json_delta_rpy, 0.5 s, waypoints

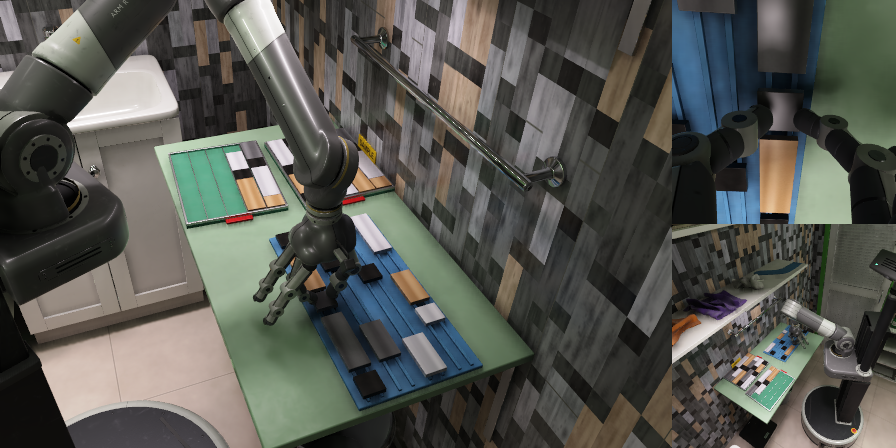R 398 -281 49, 0 0 -100, -93 38 0, 17, tips 0 -22 176, 30 109 169, 0 19 178, -30 108 170. Base. Camera -162 -827 818, 58 53 -62, 70 -72 3

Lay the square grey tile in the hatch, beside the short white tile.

{"arm": {"position": {"x": 29.1, "y": 56.2, "z": 20.0}, "rotation": {"roll": 0.0, "pitch": 0.0, "yaw": -0.6}, "grip": 0.01, "thumb": {"thumb_x": 0.0, "thumb_y": 12.1, "thumb_z": -4.3}, "index": {"index_x": 0.0, "index_y": -9.7, "index_z": 5.8}, "middle": {"middle_x": 0.0, "middle_y": -16.3, "middle_z": -7.2}, "ring": {"ring_x": 0.0, "ring_y": -7.2, "ring_z": 4.2}}}
